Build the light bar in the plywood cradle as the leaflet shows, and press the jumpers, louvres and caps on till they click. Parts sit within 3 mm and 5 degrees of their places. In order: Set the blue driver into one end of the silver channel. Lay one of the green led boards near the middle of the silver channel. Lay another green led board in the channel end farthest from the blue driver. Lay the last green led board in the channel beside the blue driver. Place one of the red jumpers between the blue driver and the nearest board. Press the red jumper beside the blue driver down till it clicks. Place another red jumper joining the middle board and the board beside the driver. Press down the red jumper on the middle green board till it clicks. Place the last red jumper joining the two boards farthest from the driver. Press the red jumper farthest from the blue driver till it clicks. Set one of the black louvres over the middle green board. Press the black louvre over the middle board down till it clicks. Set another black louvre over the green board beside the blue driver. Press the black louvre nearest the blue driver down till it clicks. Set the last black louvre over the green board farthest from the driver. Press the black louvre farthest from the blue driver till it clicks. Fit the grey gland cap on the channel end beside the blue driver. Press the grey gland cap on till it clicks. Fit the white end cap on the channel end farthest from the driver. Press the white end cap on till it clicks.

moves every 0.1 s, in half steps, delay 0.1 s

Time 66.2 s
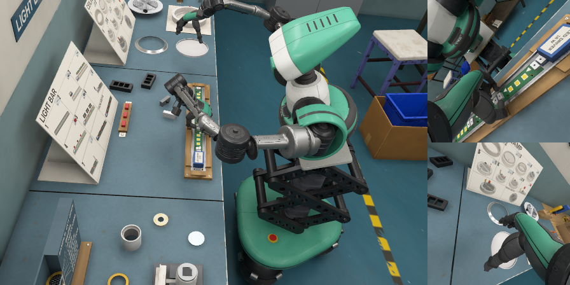C544 R499731655500600499413500549096t515488623i521606624m504606625r487607622l472604602e595711675 L516760541498599513400497507013t518473607i518435608m507456563r490457556l478459551e538710472

L500450500m500501507r500503505l501503504
L500450500m500500505r500502506l501502505e502474504
L500466500l500500503
Lm500499502r500499503l500499503
Lr500500502l501500502
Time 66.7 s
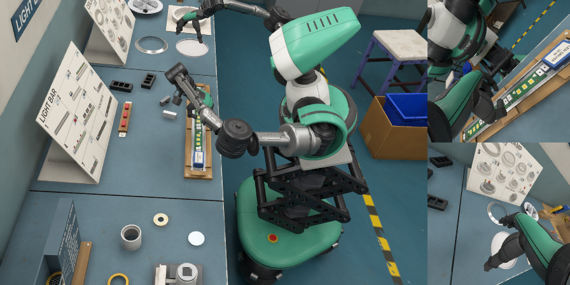C544 R499731655500600499413500549096t515488623i521606624m504606625r487607622l472604602e595711675 L516749541497599513400496507010t517471606i518435608m507457573r490460564l478461558e538705472

Ll501500501
hold
Ri499500500m500493500r500499500 L502498500
Ri497500500m500467494r500480501l501492504
Ri495500500m501445473r501448487l503463506
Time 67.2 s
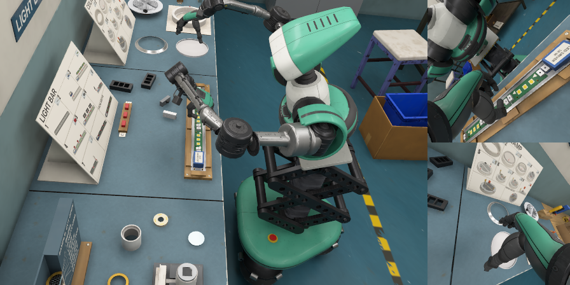C544 R499731655500600499413500549096t515488623i521606624m504601625r487605622l472604602e595711675 L516749541498599513400497507011t517471606i518435608m507456574r490460566l479461559e538705472

Ri495500500m502450457r502438457l507439486
Rm502473461r502459447l506447460
Rl505474456
Rm500498493r501499488l500496474
Rm500499495r500500498l500500491
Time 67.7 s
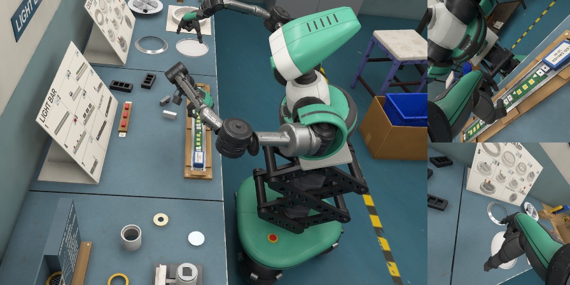C544 R499731655500600499413500549072t515488623i515605624m506544579r490540570l479538567e595711675 L516749541498599513400497507011t517471606i518435608m507456574r490460566l479461559e538705472

Rr500500498
Rr500500498l501500498
Rm500500499r500500498l501500498
Rr500500498
Rl500500499
hold
Rl500501499
hold
R498500494t500504501i500491502 L500494498
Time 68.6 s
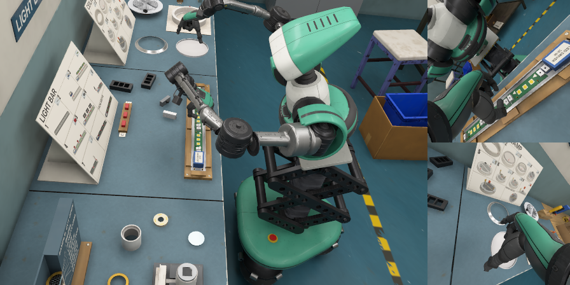C544 R499731655500600499413500549072t515488623i515605624m506543575r490540566l479539560e595711675 L516749541498599513400497507011t517471606i518435608m507456574r490460566l479461559e538705472

R487504476500496500500t500509502i500485502 L498478488
R473508453500492500500t500511501i500484501 L497464470500492500500
R456512427500488500500t500513500i500488500 L495466446498470500500
R444516405502484500500t500510500i500489500 L496476428496448500500e536490417
R437520392502482500500t500511500i500488500e423466470 L494482416496438498500e544494409
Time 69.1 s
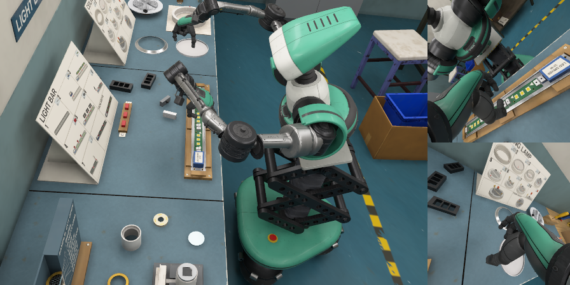C544 R491733640500600500409500542045t515504624i515585626m506543575r490540566l479539560e584707672 L515742531495599511401496487011t517471606i518435608m507456574r490460566l479461559e543703462

R437520390500482500500t500512500i500489500 L492486414498436498500e552500409
R437518392498482502500t500510500i500488500 L492488414498436498500e558500415
R437520390498482502500t500510500i500495500 L494488414498436498500e562502421
R437520390500482502500t500509500i500495500 L494488414498438496500e564504429
R435520390500482502500t500509500 L492490414498438496500e568506436
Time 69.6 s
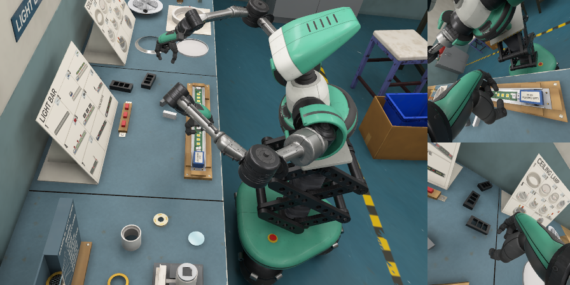C544 R475738615501600500404501528025t515518625i515571626m506543574r490540566l479539560e567700663 L513739510492599506421497439011t517471606i518435608m507456574r490460566l479461559e555703444

R435520390500482502500t500508498i501486497m500500499r500500499l500500499 L492488414498436496500e569508442
R435520390498482502500t500500499i500498500m500501500r500500499l500500499 L492490414498436496500e571508448
R434520392498482500500t500501500i500502500m500501500r501500500l500499500 L492492414498436496500e567510456
R435518392500482502500r500500501l500500501 L490488414498436498500e567508462
R435520390500482502500 L492490414498438498500
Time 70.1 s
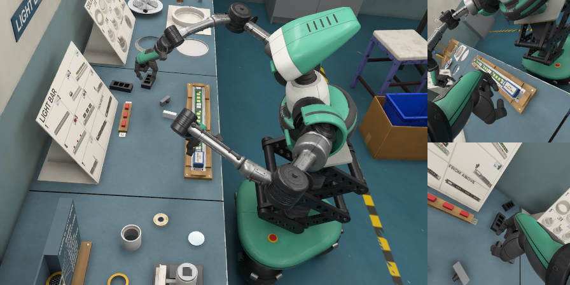C544 R456745583501600500401501510016t515525624i516568625m506544574r491540566l479539560e544698638 L510737485494600501473499404011t517471606i518435608m507456574r490460566l479461559e576706427

R438520397500482502500m500499500 L492488414500438498500
R448526415498484502500 L492490414500436496500
R461530437498488502500 L492488414500436496500
R479528467 L492488414500436498500
R492520492 L492488414500436498500
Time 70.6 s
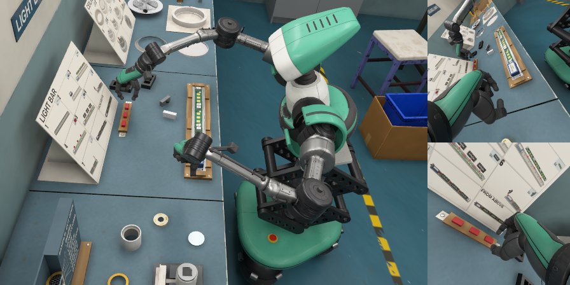C544 R445751564502600500400502498016t515525624i516568625m506543574r490540567l478539560e536703619 L508734464497600499525500403011t517471606i518435608m507456574r490460566l479461559e588709422

R500508502 L494488414500438498500
R502502502500500502500 L492488416500438498500
R500500502 L492490416502438498500
L492490424502444500500
L495492442500458500500
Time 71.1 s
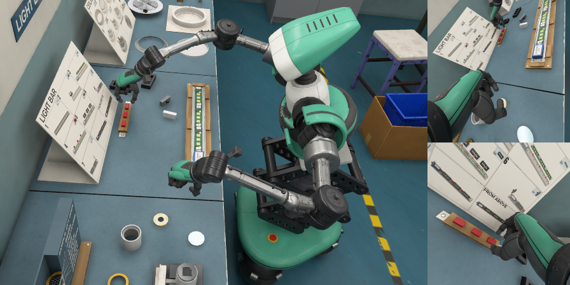C544 R444753563500600500400500498016t515525624i516568625m506543574r490540567l478539560e535704618 L506732442500600500573500432011t517471606i518435608m507456574r490460566l479461559e599712419

L497496464500472500500
L498498484
L500498496498496500500
hold
hold
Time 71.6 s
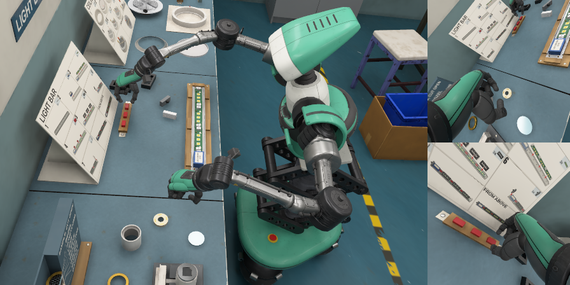C544 R444753563500600500400500498016t515525624i516568625m506543574r490540567l478539560e535704618 L505731435500600500584500446011t517471606i518435608m507456574r490460566l479461559e602713419

hold
R502510500
R502522498t500503500i500498500
R502526498t500505500i500496500
R502522498
R502514500t500504500i500496500
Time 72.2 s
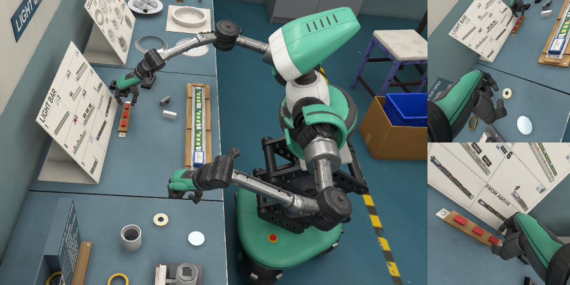C544 R445757563500600500400500498012t515528624i516567625m506543574r490540567l478539560e535705619 L505731435500600500584500446011t517471606i518435608m507456574r490460566l479461559e602713419

R502508500t500504500i500496500
Ri500496500
R502502500t500504500i500496500
R500502500t499504500i500496500
Rt500504500
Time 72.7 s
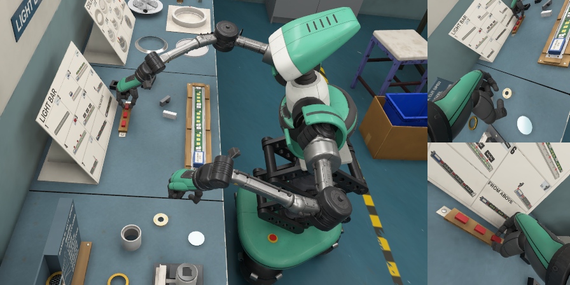C544 R445759563500600500400500498004t516533624i516561625m506543574r490540567l478539560e535706619 L505731435500600500584500446011t517471606i518435608m507456574r490460566l479461559e602713419

R500494500t500504499i500496499r500500499l500500499
R502484500t501509497i501491497m500500497r500500497l501500497
R500472500t501514495i502486495
R500468500m500500497r500500497l501501497
R500478500t501514495i502485495m500500497r500500497l501500497
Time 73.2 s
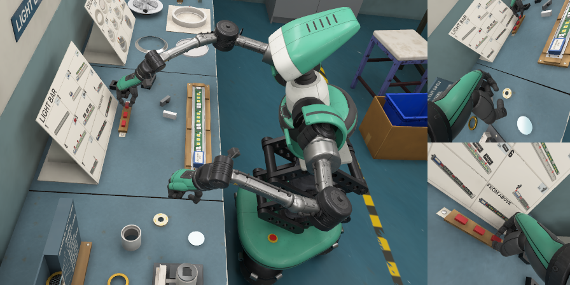C544 R445755563500600500400500498001t515535624i516559625m506543572r490540564l479539557e535705619 L505731435500600500584500446011t517471606i518435608m507456574r490460566l479461559e602713419

Rm500500497r500500497
Rm500500497r500500497l500500498
hold
R502496498t502514495m500500497r500501497l500500498
R510482494
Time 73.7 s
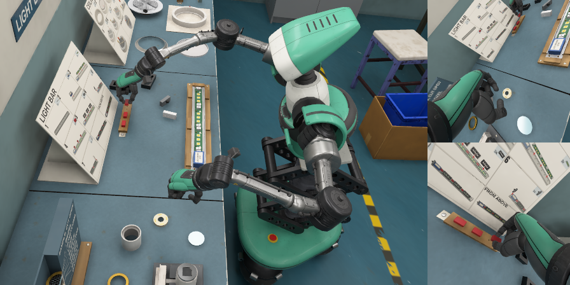C544 R445754563500600500400500498001t515535624i516559625m506544568r490540560l479540554e535704619 L505731435500600500584500446011t517471606i518435608m507456574r490460566l479461559e602713419

R522470485m500500497r500501498l500501498
R549472465
R575480444m500500497r500501498
R592490432500502500500
R598494430m500501498r499501499l500501499
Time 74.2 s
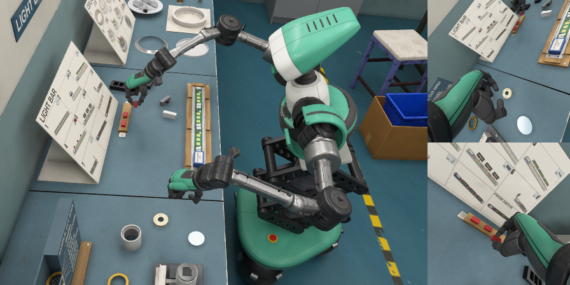C544 R457748554500600500400500498001t515535624i516559626m506544564r490541557l478541552e536700620 L505731435500600500584500446011t517471606i518435608m507456574r490460566l479461559e602713419

R600500428500500500500
R600500428502500500500
R600500426
R600498426500502500500
R598498426
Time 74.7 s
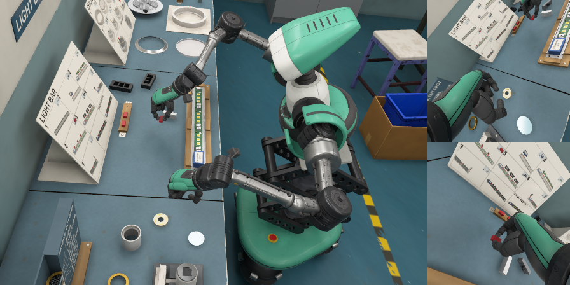C544 R482748535499600500400499499002t515535624i516559626m506545562r490542556l478542551e537695617 L505731435500600500584500446011t517471606i518435608m507456574r490460566l479461559e602713419

R598500428e499480446
R598500428
R596502430500500500500
R585506438
R569510450
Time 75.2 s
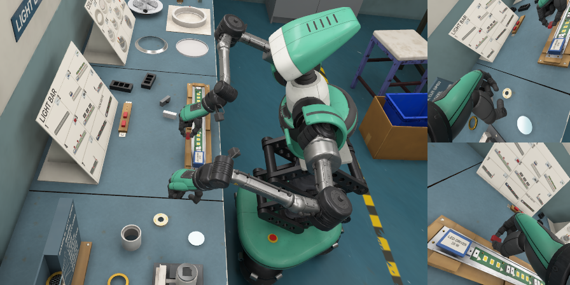C544 R508749516498600500400498500002t515535624i516559626m506545562r490542556l478542551e537691603 L505731435500600500584500446011t517471606i518435608m507456574r490460566l479461559e602712419

R543516471
R518518486
R504512498
hold
hold
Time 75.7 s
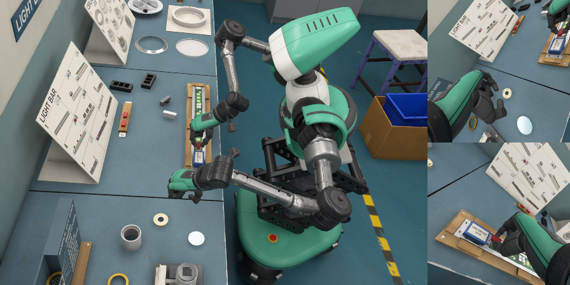C544 R516752511499600500400499500002t515535624i516559626m506545562r490542556l478542551e537692595 L505731435500600500584500446011t517471606i518435608m507456574r490460566l479461559e602713419

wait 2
R502500500
R504504498500500502500
R504506498
R502510498500500502500
R500510500
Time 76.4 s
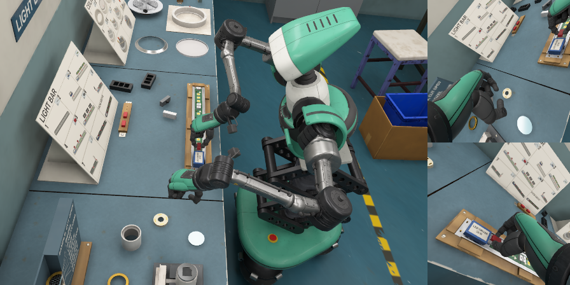C544 R516753510498600500400498500002t515535624i516559626m506545562r490542556l478542551e537692595 L505731435500600500584500446011t517471606i518435608m507456574r490460566l479461559e602713419

R500510500
R502510500
R502510500
R500508500
hold
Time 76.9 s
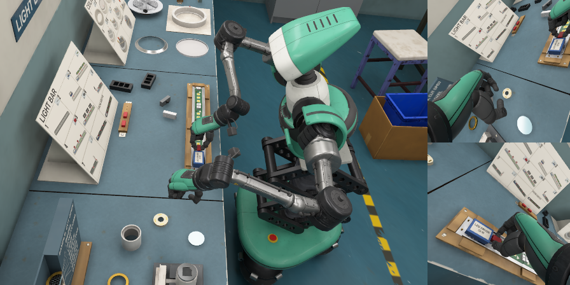C544 R516756510497600500400497500002t515535624i516559625m506545562r490542556l478542551e537693595 L505731435500600500584500446011t517471606i518435608m507456574r490460566l479461559e602713419

R500500500
hold
R500500500
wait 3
Rt501508498i502491497r500501500
R500502500t500501500i500498500r500501500
Rt500499500i500501500r500499500
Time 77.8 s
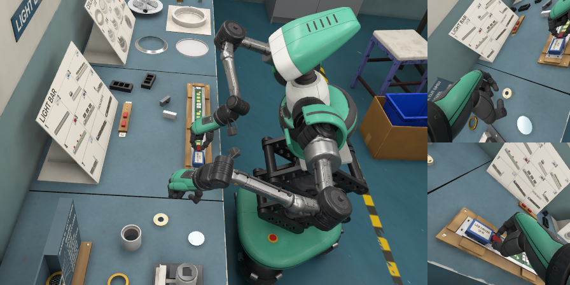C544 R516755510497600500400497500003t515534624i516560626m506545562r490543556l478542551e537693595 L505731435500600500584500446011t517471606i518435608m507456574r490460566l479461559e602713419

R500500500t500499500i499502500r500499500
Rt500498500i500502500
R500494500t500498500i499502500
R502480500t500495500i499505500m500499503r500499502l500499502
R498470500t500496500i500504500m500499504r500499503l500499503
R482478502500498498500m500497506r500499507l501497504
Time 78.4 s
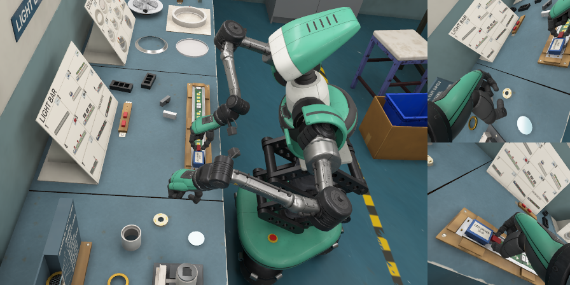C544 R516753510497600500400497500009t515530624i515564626m506544564r490541557l478541552e537691595 L505731435500600500584500446011t517471606i518435608m507456574r490460566l479461559e602713419

R468494503500496494500m500500507l501499505
R474502501m500501505r500500504
Rm500500503r500500502l500501503
Rm500500502r500500502l500500502
Rm500500502r500500502
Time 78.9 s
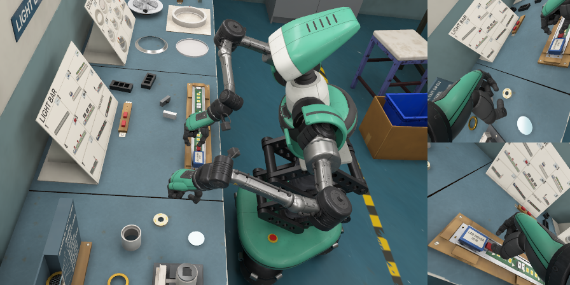C544 R511752511500600500400500498011t515528624i515566626m507543571r490540564l478540558e537692596 L505731435500600500584500446011t517471606i518435608m507456574r490460566l479461559e602713419

hold
Rm500500502
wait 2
R500504500
R500512500
R500516500
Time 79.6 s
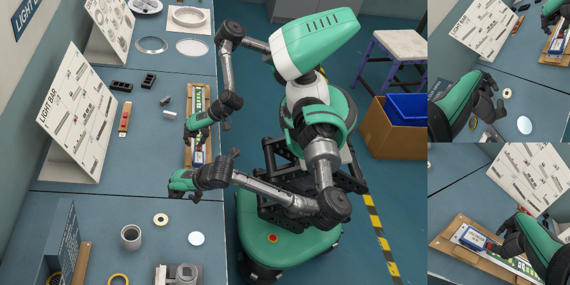C544 R511752510500600500400500498011t515528624i515566626m507543574r490540566l478539559e537692596 L505731435500600500584500446011t517471606i518435608m507456574r490460566l479461559e602713419

R502520502
R500528502
R498534502t501499501
Rt501498501
R498530502
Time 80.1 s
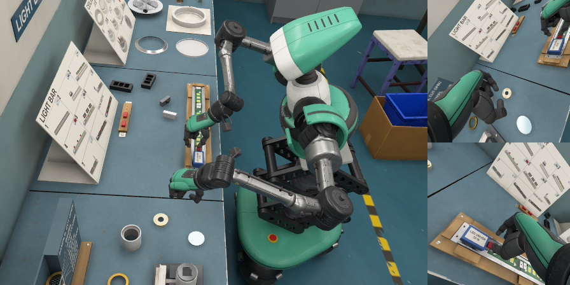C544 R512753510500600499400500498010t514529624i515566626m507543574r490540566l478539559e536693596 L506730435499600500584500446011t517471606i518435608m507456574r490460566l479461559e602712419

R498520502t501497501
R498506502
R498490500
R500476500t501497502
R500476500t501499501
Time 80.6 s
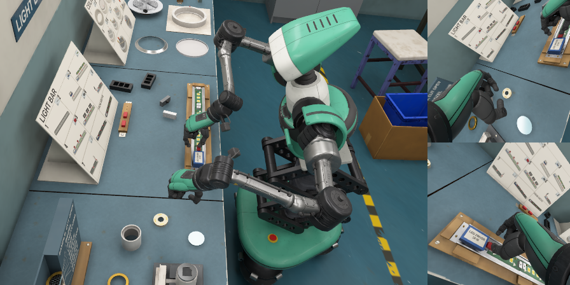C544 R511753510501600500400501498012t515528624i515566626m507543574r490540566l478539559e536693596 L505731435500600500584500446011t517471606i518435608m507456574r490460566l479461559e602713419

Rt500501500
hold
R500500500
R498498502t500499499i500501499
R486494508t500498500i500502500
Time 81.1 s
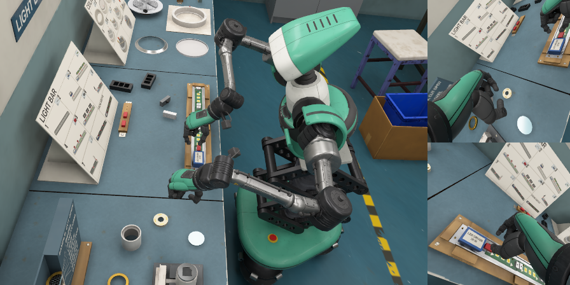C544 R511750510500600500400500498012t515527625i515566626m507543574r490540566l478539559e537692596 L505731435500600500584500446011t517471606i518435608m507456574r490460566l479461559e602713419

R466490515
R437492527
R413496536
R399500544
R393500545
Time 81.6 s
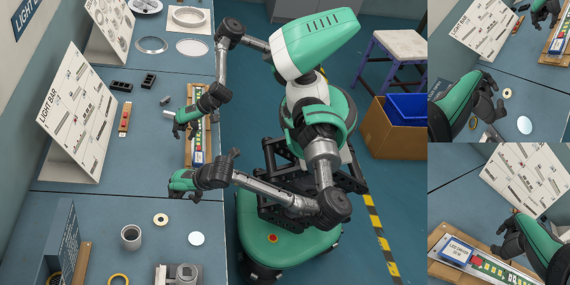C544 R499748516500600500400500498015t515525625i515568626m507543575r490540566l478539559e536693601 L505731435500600500584500446011t517471606i518435608m507456574r490460566l479461559e602713419

R391500545
R391500545
R391500545
R393500545
R393502543
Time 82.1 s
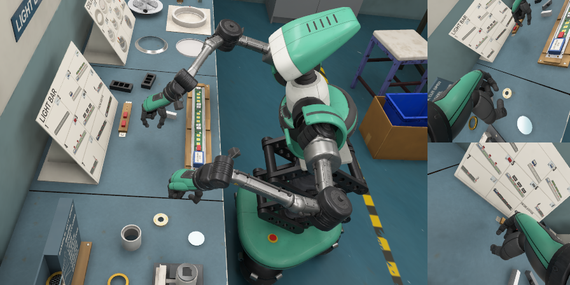C544 R471748528500600500400500498015t515525625i515568626m507543575r490540566l478539559e535698604 L505731435500600500584500446011t517471606i518435608m507456574r490460566l479461559e602713419

R397506542
R415514534
R437520525
R466520513
R488518502
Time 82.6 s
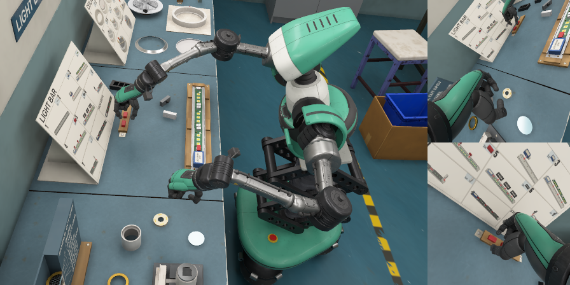C544 R447751538500600500400500498015t515525625i515568626m507543575r490540566l478539559e534704597 L505731435500600500584500446011t517471606i518435608m507456574r490460566l479461559e602713419

R498510498
R502504498500500500500
hold
hold
R500500500
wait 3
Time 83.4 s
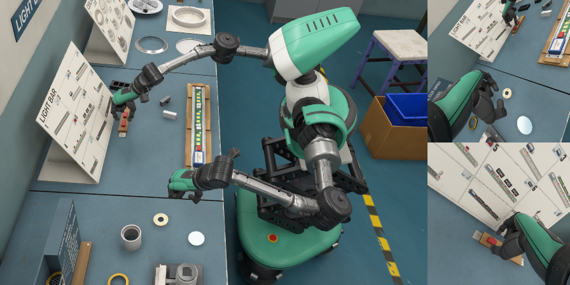C544 R445754538500600500400500498015t515525625i515568626m507543575r490540566l478539559e533706596 L505731435500600500584500446011t517471606i518435608m507456574r490460566l479461559e602713419

R502508500
R502520500t500505500i500495500
R500524500t500507500i500493500
R500520500i500493500
R500512500t500506500i501493500
R502506500t500505500i501493500
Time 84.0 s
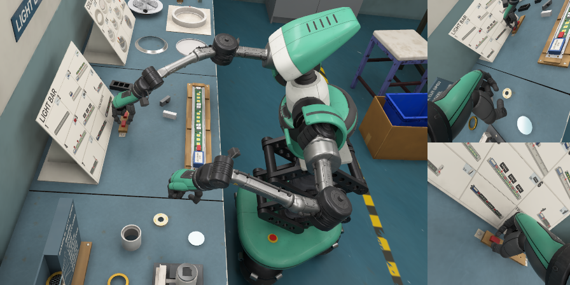C544 R445758538500600500400500498006t515531625i515562626m507543575r490540566l478539559e533708596 L505731435500600500584500446011t517471606i518435608m507456574r490460566l479461559e602713419

R502504500i501493499
Rt500505498i501493497m500500499
R500504500t501511496i502488495m500500497r500500498l501500498
Rt501515494i502484493r500500497
R502494500m500500497l501501497
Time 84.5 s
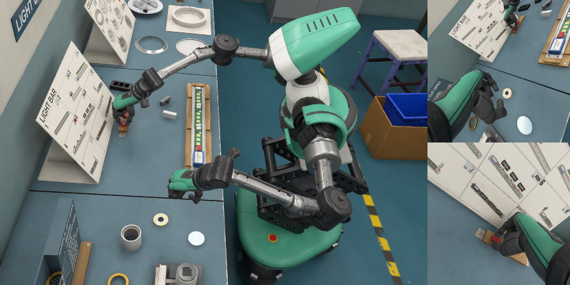C544 R445759538500600500400500498002t515534625i516558626m507543573r490540565l478539559e533708597 L505731435500600500584500446011t517471606i518435608m507456574r490460566l479461559e602713419

R502484500m500500497r500500497
R500472500498500500500m500500497r500500497l501500498
R500468500i503485495m500500497l500500498
R500478500m500500497r500500497l500500498
hold
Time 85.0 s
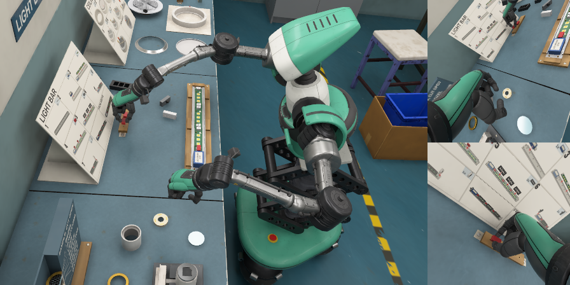C544 R445755538500600499400500498002t515534624i516558625m507543569r490540561l479540555e533706597 L505731435500600500584500446011t517471606i518435608m507456574r490460566l479461559e602713419

Rm500500497r500501497l500501498
hold
R502496502t502514496m500500497l500501498
R510482502
R524472503t503514496m500501498r500501499
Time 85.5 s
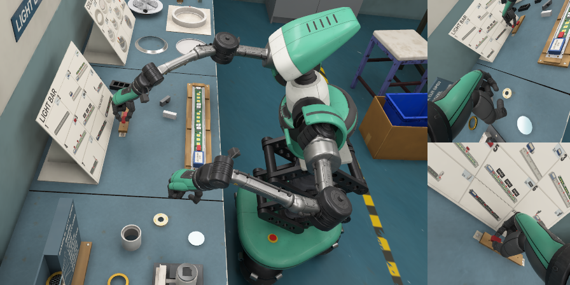C544 R445754538500600500400500498001t515534624i517558626m507544565r490541557l478541552e533706597 L505731435500600500584500446011t517471606i518435608m507456574r490460566l479461559e602713419

R558472503
R590480504502500500500
R610488507m500501500r499501499
R616496507
R618498507500502500500
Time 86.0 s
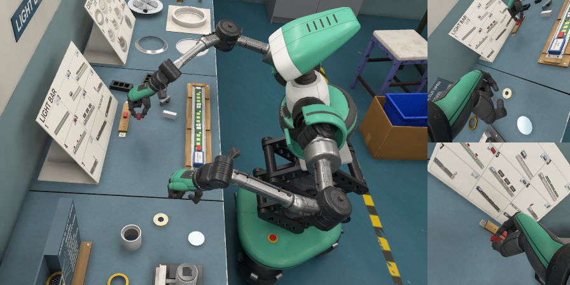C544 R462748539499600500400499498002t515534624i517558626m507545563r490542556l478541551e535699611 L505731435500600500584500446011t517471606i518435608m507456574r490460566l479461559e602713419

R620500507
R620500507502500498500e517474536
R620500507502500498500
R618502507
R614506507502502498500
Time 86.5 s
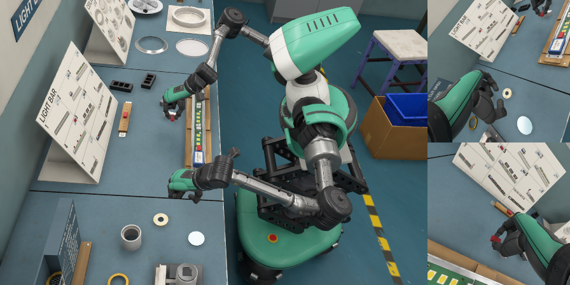C544 R496748541498600500400498499002t515534624i517558626m507545563r490542556l478541551e540692625 L505731435500600500584500446011t517471606i518435608m507456574r490460566l479461559e602712419

R596512504
R574518502
R542520501
R516518500t503515495r500501500
R502512500
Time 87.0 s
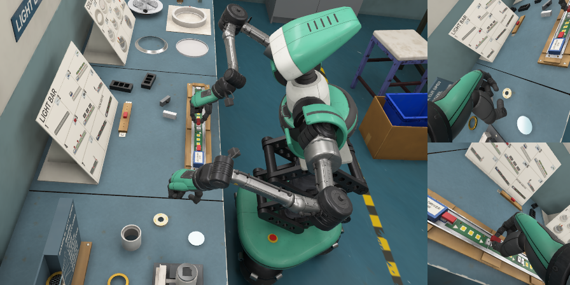C544 R515752541498600501400498500002t515534624i517558626m507545563r490542556l478541551e541692626 L505731435500600500584500446011t517471606i518435608m507456574r490460566l479461559e602712419

hold
hold
hold
hold
R502500502500502502500
R502502502500506506500
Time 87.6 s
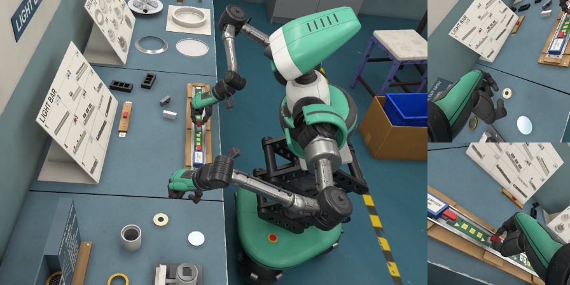C544 R515753541499600501400499500002t516534624i517558626m507545563r490543556l478541551e540692626 L505731435500600500584500446011t517471606i518435608m507456574r490460566l479461559e602712419

R502504502500506506500
R502506500
R500508500502502500500
R500508500
R500508500t503514495
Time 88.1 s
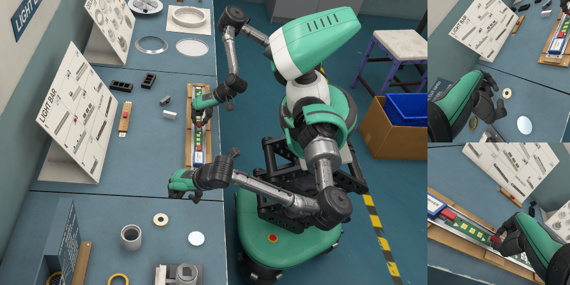C544 R515755542496600502400496504002t516534624i517558626m507545563r490543556l478541551e540692624 L505731435500600500584500446011t517471606i518435608m507456574r490460566l479461559e602712419

R502508500
R502508500
hold
R500498500
hold
